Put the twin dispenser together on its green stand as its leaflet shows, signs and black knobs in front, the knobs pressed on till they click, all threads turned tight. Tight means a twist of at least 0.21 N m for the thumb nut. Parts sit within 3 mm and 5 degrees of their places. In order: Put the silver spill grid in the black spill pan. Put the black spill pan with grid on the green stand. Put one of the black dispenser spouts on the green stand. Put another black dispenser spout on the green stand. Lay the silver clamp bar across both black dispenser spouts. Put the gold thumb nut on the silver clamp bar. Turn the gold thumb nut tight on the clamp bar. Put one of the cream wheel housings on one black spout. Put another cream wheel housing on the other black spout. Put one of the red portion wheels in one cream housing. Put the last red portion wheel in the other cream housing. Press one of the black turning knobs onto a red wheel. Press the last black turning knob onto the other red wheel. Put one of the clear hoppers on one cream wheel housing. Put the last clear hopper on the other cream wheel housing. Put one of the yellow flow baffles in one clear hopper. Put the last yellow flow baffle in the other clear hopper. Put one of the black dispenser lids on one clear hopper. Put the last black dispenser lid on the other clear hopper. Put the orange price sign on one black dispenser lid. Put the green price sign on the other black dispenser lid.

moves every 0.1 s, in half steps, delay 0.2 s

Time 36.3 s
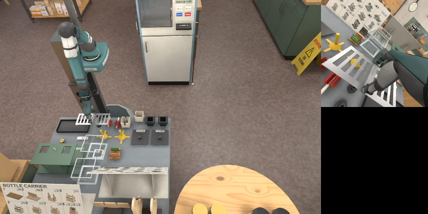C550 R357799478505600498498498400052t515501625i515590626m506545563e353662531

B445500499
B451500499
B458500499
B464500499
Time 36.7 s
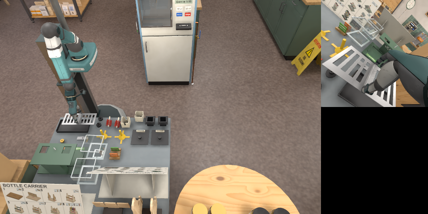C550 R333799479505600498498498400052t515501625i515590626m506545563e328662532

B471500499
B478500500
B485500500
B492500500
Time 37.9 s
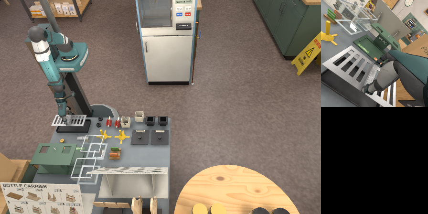C550 R314805480505600498497498400052t515501625i515590626m506545563e308666530

R487554502499502502500
R492534501
hold
R499500502
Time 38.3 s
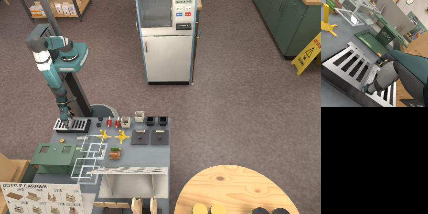C550 R312817480504600498497498400052t515501625i515590626m506545563e307676521

hold
hold
hold
R500498500
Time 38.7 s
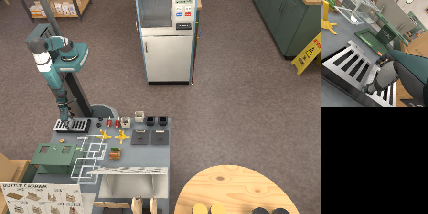C550 R312818480504600498497498400052t515501625i515590626m506545563e307678520

hold
hold
hold
R500498500
hold
R498498499
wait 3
R506498505
R512500511501500498500
R514500515
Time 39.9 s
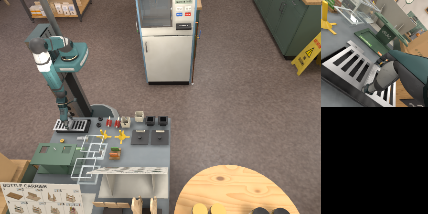C550 R312817480504600498497498400052t515501625i515590626m506545563e307678520

R512502513500500497500
R509502508
R505504504
R500508500
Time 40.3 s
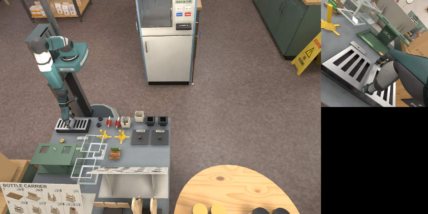C550 R314818482505600498497498400052t515501625i515590626m506545563e308678520

R500514500
R501518498
R500518500
R500516500
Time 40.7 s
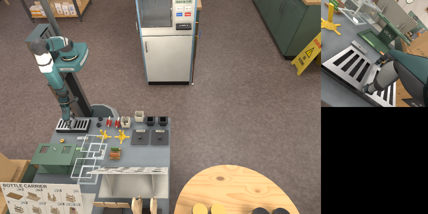C550 R314819482505600498497498400052t515501625i515590626m506545563e309680519

R500512500
R500506500
hold
hold
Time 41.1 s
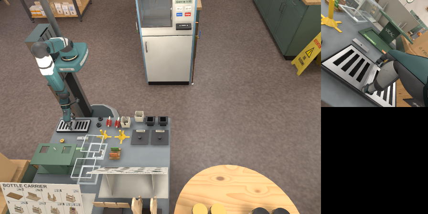C550 R315823482505600498497498400052t515501625i515590626m506545563e309683517

R500502500t500515500i501485500
Rt500505500i500495500
Rt500499500i500501500
Rt500497500i500503500
Rt500497500i500503500
Rt500497500i500503500
Rt500496500
Ri500504500
Rt500495500
Rt500494499i500505499
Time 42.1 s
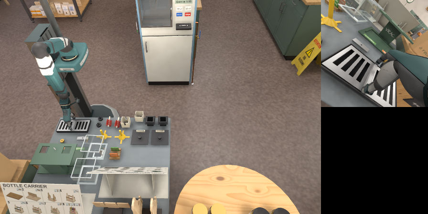C550 R315823482505600498497498400054t515500625i515592626m506545563e309684517

R500496500t500493499
R500472500i500506499
R500446500t500492498i500506499
R500454503t500498499i500502500m500499502
Rt500502500m500498506
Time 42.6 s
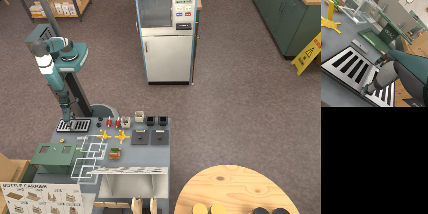C550 R315820482505600498497498400061t515495625i515597625m506545563e309682518

Ri500499500m500498507
Rm500499507
R500500500m500500505
Ri501502500m500500507
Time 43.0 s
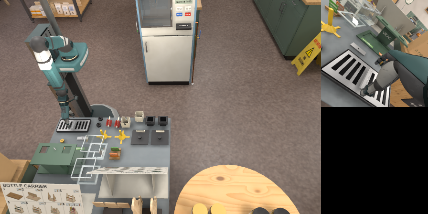C550 R315816482505600498497498400060t515495624i515597625m506543569e309676521

Rt500497500i504505500m499503522
Rt500494499i506507499m498523543
Rt500493499i507506499m500555545
Rt500495499m501553529
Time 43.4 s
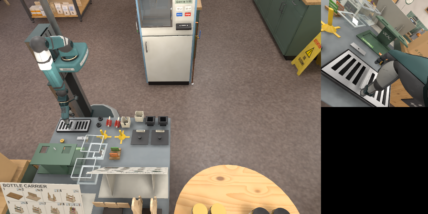C550 R315816482505600498497498400063t515494624i518601625m506543587e309676521

Rm502539509
Rm501518500
hold
R498498493t500505501i500492501m500495499
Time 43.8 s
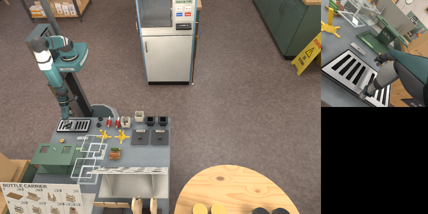C550 R315816482505600498497498400096t515488623i524606624m506601626e309676521

R482494457502502501500t500511501i500484501m500489500
R466492417502504504500t500515501i500486501m500488500
R458500396502504504500t500513500i500488500m500488500
R456514395502504504500t500512500i500488500m500488500
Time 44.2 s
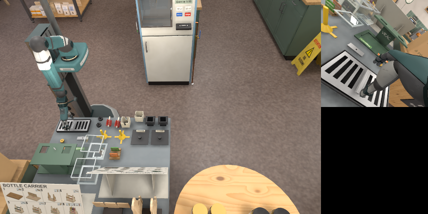C550 R312815477505600499496499400084t515496624i524593625m506597625e308676521

R457530398502504504500t500513500i500489500m500488500
R460536406t500513500i500490500m500488500
R474526442500502503500t500504500i500495500m500495500
R487510478t500503500i500497500m500495500
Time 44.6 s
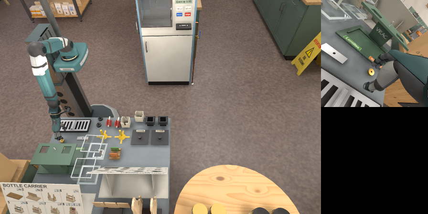C550 R304819455502600500493501400054t515512624i524579626m506582625e303683517

Rt500498500m500499500
Rt500504499i500497499m500497499
Rt500503500i500499500m500498500
Rt500506500i500497500m500497500
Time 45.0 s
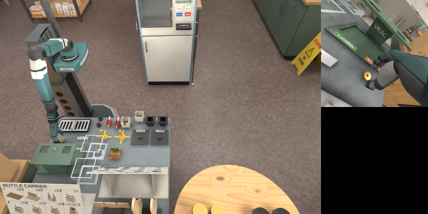C550 R301821450501600500493501400045t515516624i524575626m506577625e301688515

Rt500499500i500501500m500501500
Rt500499500m501500500
Rt500499500
hold
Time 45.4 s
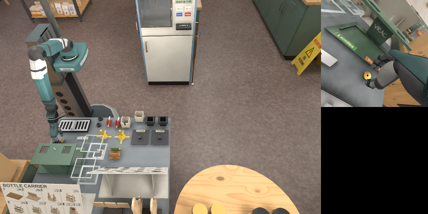C550 R301821450501600500493500400040t515519624i524573625m506575625e301688515

R502502501
R502516501m499500500
R502530504
R502532504
R502524501
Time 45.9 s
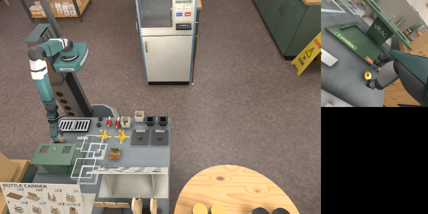C550 R302822451501600500493500400041t515519624i524575625m507575625e301689514

hold
R500504500
hold
Rt500505500i500496500m500495500
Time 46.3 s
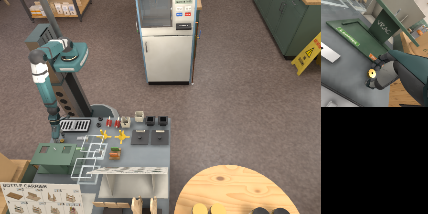C550 R302827451501600500493500400041t515519624i524575625m506575625e301693513

hold
Ri500496500m500495500
Rt500504500i500496500m500495500
Rt500504500i500496500m500495500
Ri500496500m500495500
